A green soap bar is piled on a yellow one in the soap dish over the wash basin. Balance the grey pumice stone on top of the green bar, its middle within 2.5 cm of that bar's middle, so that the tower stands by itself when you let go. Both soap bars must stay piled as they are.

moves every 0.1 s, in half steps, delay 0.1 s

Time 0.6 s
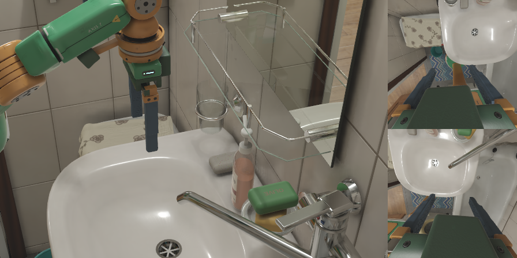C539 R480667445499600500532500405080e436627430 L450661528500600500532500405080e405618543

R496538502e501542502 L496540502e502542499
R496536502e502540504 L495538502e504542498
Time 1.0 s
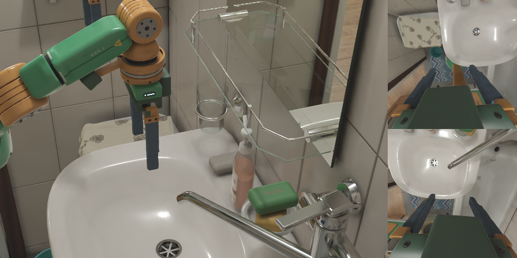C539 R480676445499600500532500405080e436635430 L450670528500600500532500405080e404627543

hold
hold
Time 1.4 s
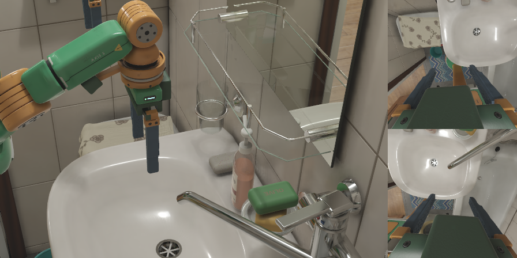C539 R480677445499600500532500405080e436638431 L450671528500600500532500405080e405631542

R495504502501500497500
R492516508508500492500
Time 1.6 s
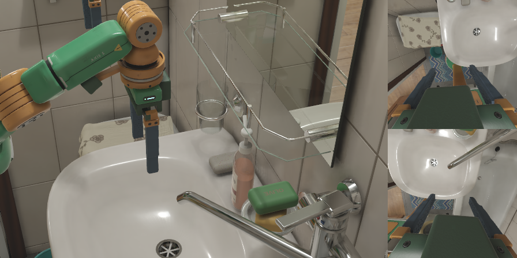C539 R480677445499600500532500405080e436638431 L450671528500600500532500405080e405631542

R488530516515502485500
R484540523522502480500
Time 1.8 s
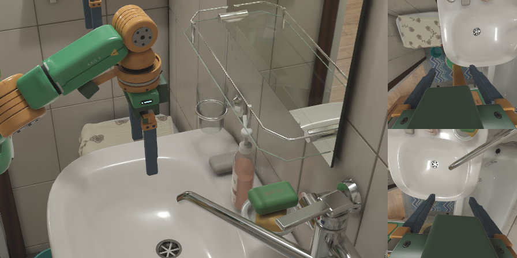C539 R479679446503600503532502405080e435639428 L450671528500600500532500405080e405631542

R484546527526500475500
R484550533529500476500
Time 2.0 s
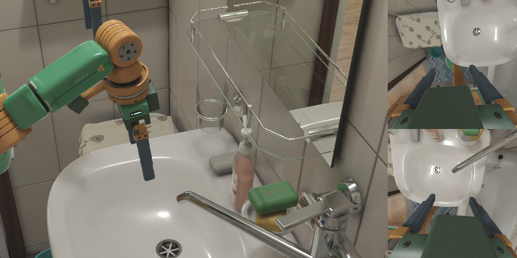C539 R478684449511599511532507405080e431642420 L450671528500600500532500405080e405631542

R487554539529500476500
R491558543527500477500
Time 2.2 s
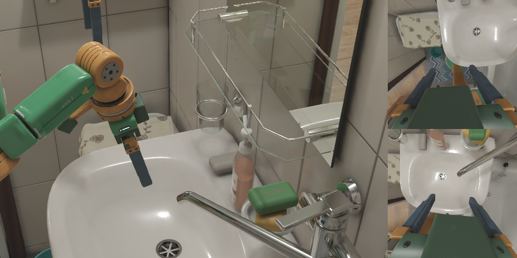C539 R477689452520596521532514406080e428649413 L450671528500600500532500405080e405631542

R494562546527498477500
R498566554527498477500
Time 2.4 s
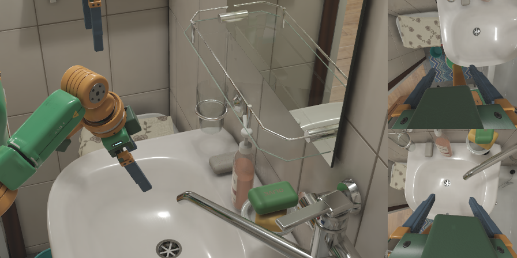C539 R476696457529591531534520408080e426659407 L450671528500600500532500405080e405631542

R504570564525498478500
R511572569522498480500
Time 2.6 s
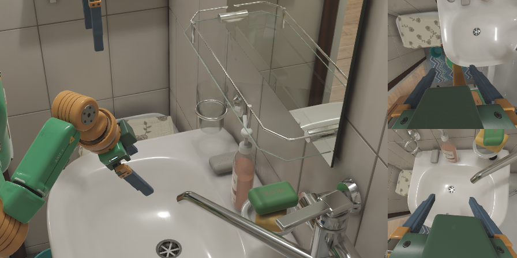C539 R477705465538583541537527411080e430682405 L450671528500600500532500405080e405631542

R517572573519498483500
R522568575515498485500
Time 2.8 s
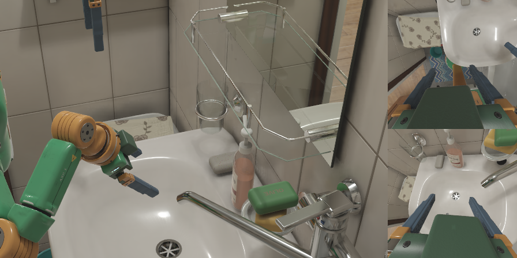C539 R478711470542578546539530413080e430688405 L450671528500600500532500405080e405631542

R526564574511500484500e517532519
R532562573506500484500e532560543
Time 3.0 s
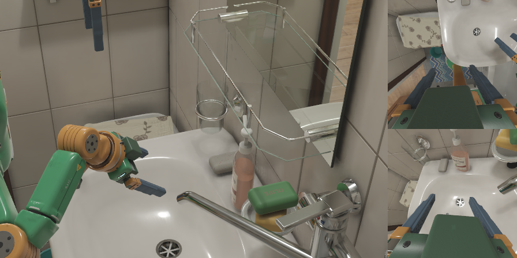C539 R481718478546573550541532415080e430692407 L450671528500600500532500405080e405631542

R540560574502500486500
R542558575498504486500
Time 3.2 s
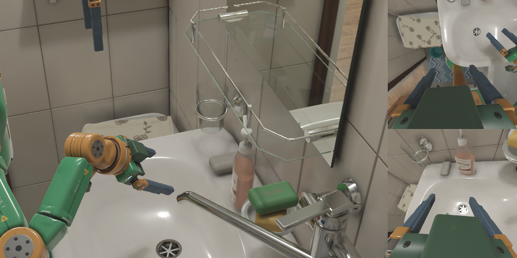C539 R485724486550569552543532416080e434698411 L450671528501600500532500405080e405631542

R545556576495506483500
R545554576491508480500
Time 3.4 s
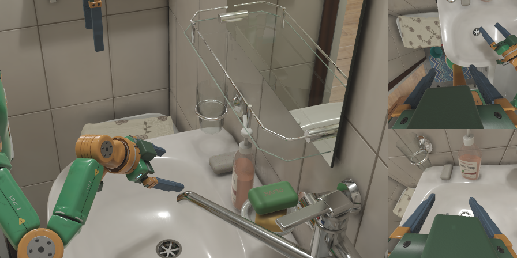C539 R490730495555567551544529415080e437707419 L450671528500600501532500405080e405631542

R546554574489510476500
R542550571488512473500
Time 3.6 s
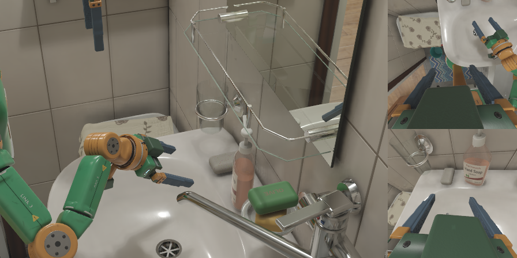C539 R495735503561564547543523413080e440714429 L450671528500600500532500405080e405631542

R537544564489514470500
R531538556491514469500
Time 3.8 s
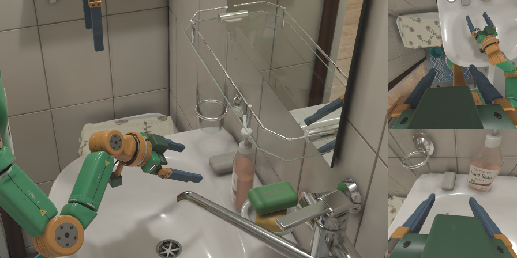C539 R499740511569559542542515410080e440719438 L450671528500600500532500405080e405631542

R525534546491514469500
R517528534491512471500
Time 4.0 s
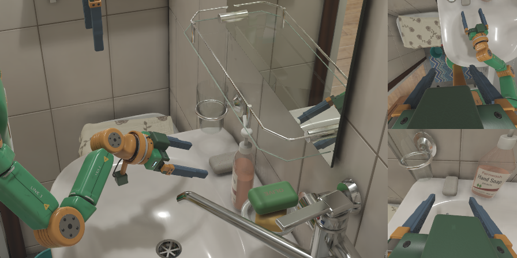C539 R503743517578551537538508408080e438722447 L450671528500600500532500405080e405631542

R510522522494508476500
R504516509496504486500
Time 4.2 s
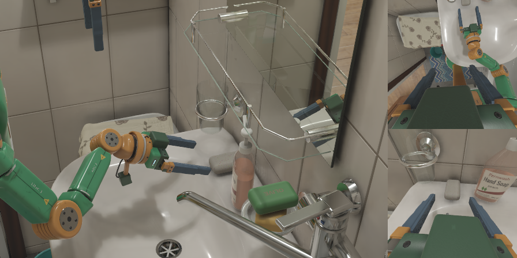C539 R504745522584543533535503407080e436724453 L450671528500600500532500405080e405631542

hold
R498506496
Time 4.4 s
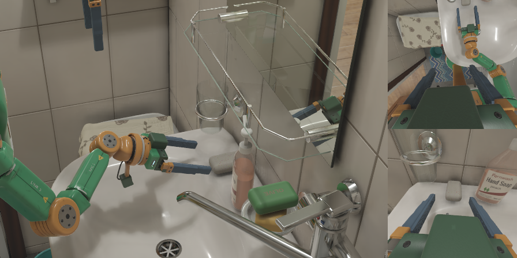C539 R505746523586540532534500406080e435725456 L450671528500600500532500405080e405631542

hold
R502504499
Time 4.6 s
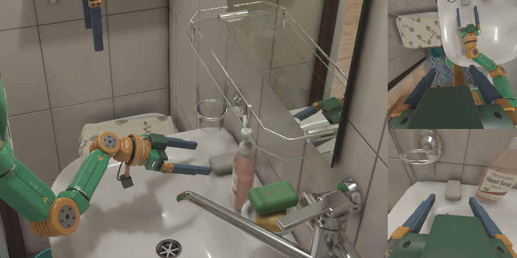C539 R505746522586540532534500406080e435725456 L450671528500600500532500405080e405631542

R524512505498502501500
R547520512498504501500
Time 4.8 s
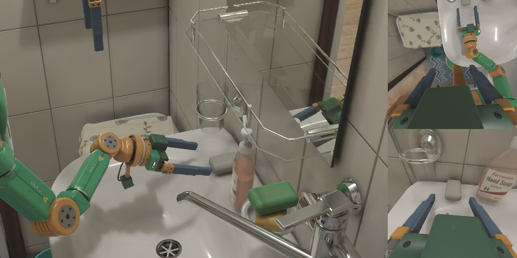C539 R506747522586540531534500406080e435725456 L450671528500600500532500405080e405631542

R562526516
R565528517500504500500
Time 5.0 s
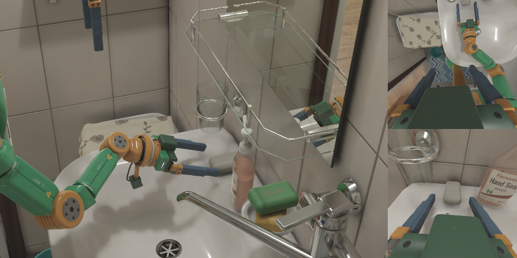C539 R512749524586541530533500406080e436724460 L450671528500600500532500405080e405631542

R552522514
R535516511501502502500
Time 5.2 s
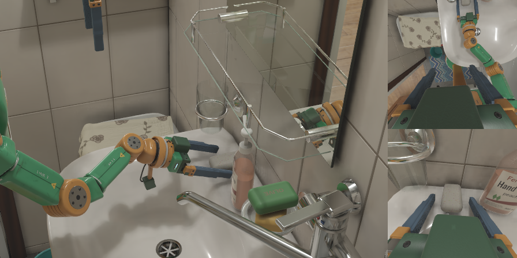C539 R519752526587540529532499405080e439721465 L450671528500600500532500405080e405631542

R517508503
hold
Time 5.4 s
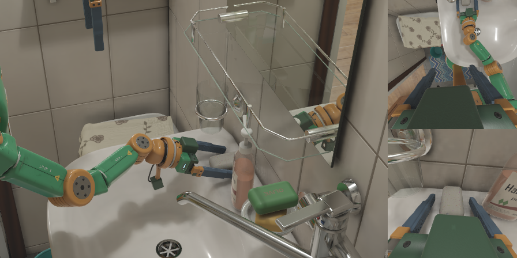C539 R522754527587541528531500405080e441718470 L450671528500600500532500405080e405631542

hold
hold
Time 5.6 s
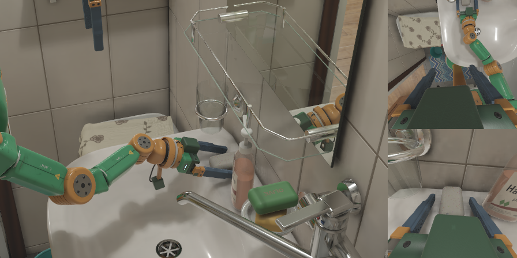C539 R522754527587541528531500405080e441718470 L450671528500600500532500405080e405631542

hold
hold
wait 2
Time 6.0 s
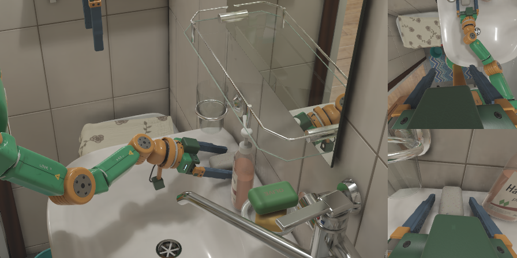C539 R522754527587541528531500405080e441718470 L450671528500600500532500405080e405631542

R495498498
hold
R497498499
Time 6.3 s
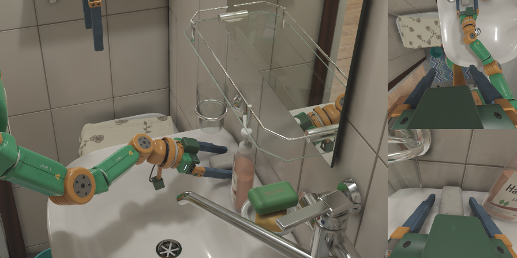C539 R522754527587541528531500405080e441718469 L450671528500600500532500405080e405631542

hold
R498498501500500500460
R497498499500500500460
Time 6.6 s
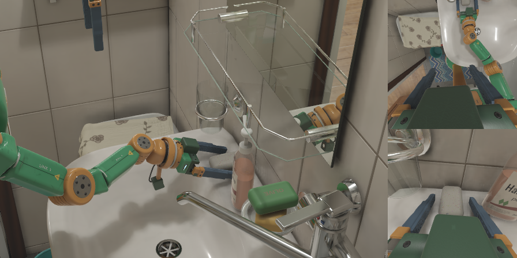C539 R522754527587541528531500405080e441718469 L450671528500600500532500405080e405631542

R497498499500500500460
R497500499500500500460
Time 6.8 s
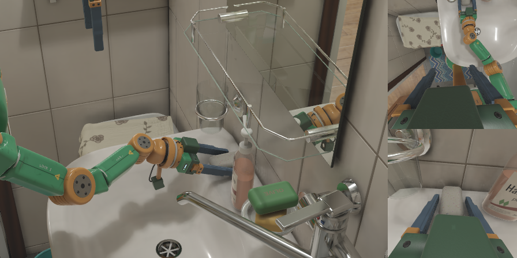C539 R522754527587541528531500405049e441718469 L450671528500600500532500405080e405631542

R497500499500500500490
R497500499500500500490
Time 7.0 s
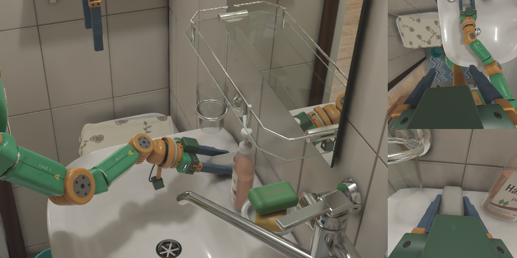C539 R522754527587541528531500405049e441718470 L450671528500600500532500405080e405631542

R492494497500500500490
R485484496
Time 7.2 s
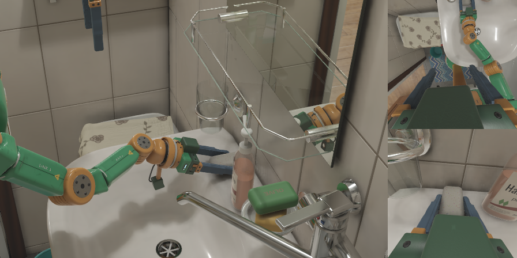C539 R522754527587541528531500405049e441718470 L450671528500600500532500405080e405631542

R469478490499498498500e496512467
R447478480499496498500
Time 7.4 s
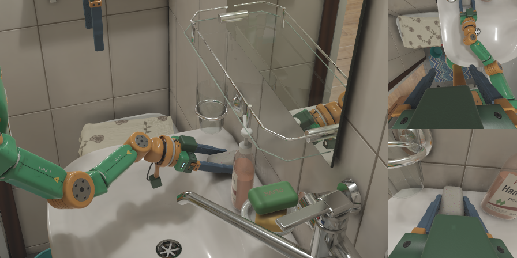C539 R520752527586541528531500405049e440719468 L450671528500600500532500405080e405631542

R426480467
R413482456500496500500
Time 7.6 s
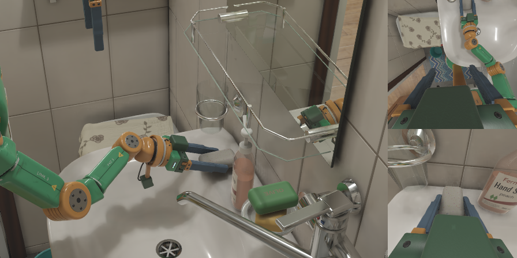C539 R512749523586541530533500406049e438723459 L450671528500600500532500405080e405631542

R421468445
R445446435499502498500
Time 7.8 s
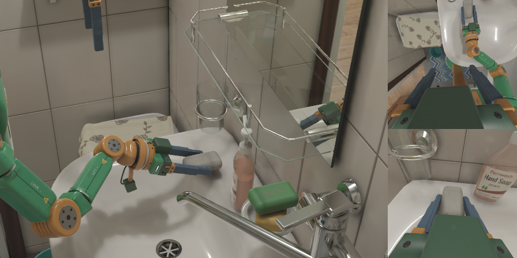C539 R505748519585542531535500406049e435725455 L450671528500600500532500405080e405631542

R475426428499506498500e504490439
R499416428499508498500e519478450
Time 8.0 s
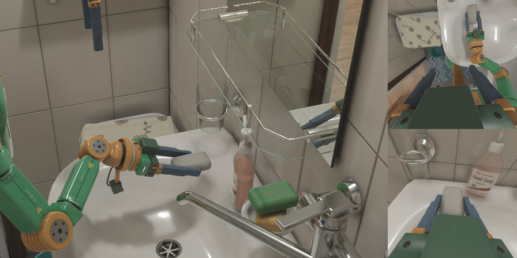C539 R500741512586542531534500406049e433726448 L450671528500600500532500405080e405631542

R513408431499508498500e527472462
R518406433501510497500e530470469
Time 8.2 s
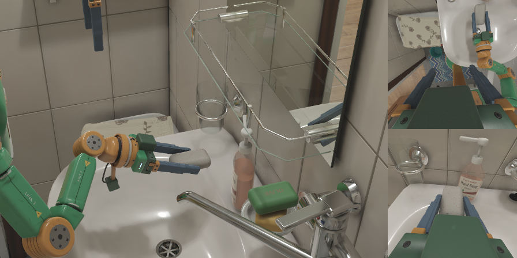C539 R500732504586542529532500405049e435724442 L450671528500600500532500405080e405631542

R520406432501510497500
R520406432499512498500
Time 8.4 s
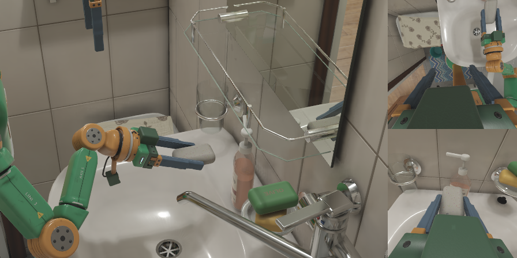C539 R502723498587541527529500404049e438721438 L450671528500600500532500405080e405631542

R523408429499516498500
R530414425501522497500
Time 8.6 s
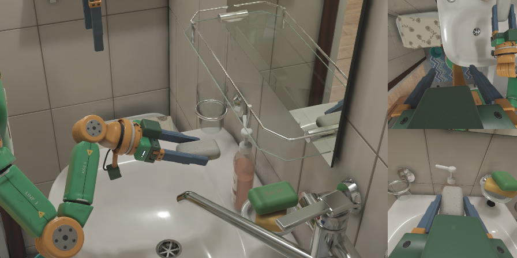C539 R506711488588542522524500403049e443715435 L450671528500600500532500405080e405631542

R536428427501530497500
R535448432499538498500
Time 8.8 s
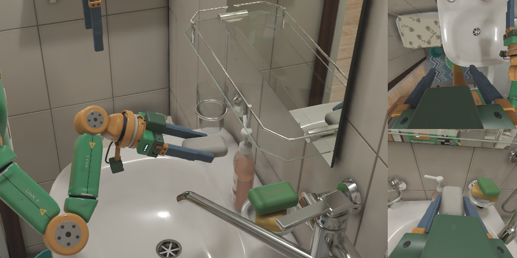C539 R508705482590541516518500402049e444713435 L450671528500600500532500405080e405631542

R534470443499542498500
R530488454501542497500
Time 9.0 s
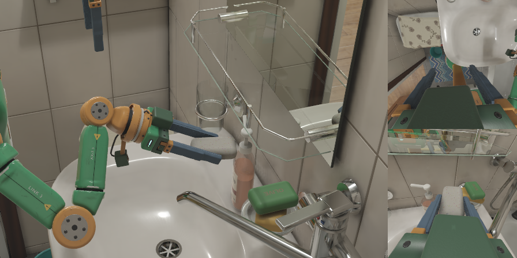C539 R512701476591541503504499400049e448710436 L450671528500600500532500405080e405631542

R528498459502540499500
R525502463502538499500
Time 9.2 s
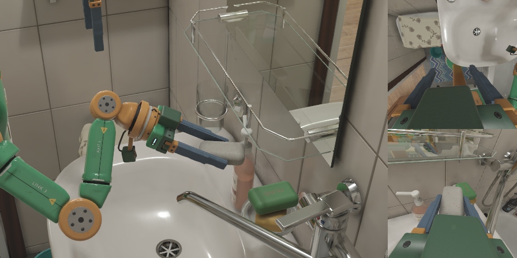C539 R516700471591541490489500401049e450709440 L450671528500600500532500405080e405631542

R522502466500536500500
R516502473499530498500
